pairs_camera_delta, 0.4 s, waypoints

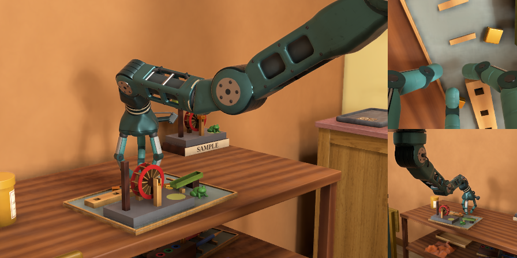R -129 100 1316, 0 98 20, 0 20 -98, 29, tips 0 -23 153, 20 11 152, -20 11 152. Camera 412, 0 -98 -21

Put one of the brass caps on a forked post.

position x=+18 y=-15 z=-12 rotation rx=+0.1 ry=+13.7 rz=+3.0 grip=+1 thumb thumb_x=+0 thumb_y=-1 thumb_z=+0 index index_x=+0 index_y=+0 index_z=+0 middle middle_x=+0 middle_y=+0 middle_z=+0
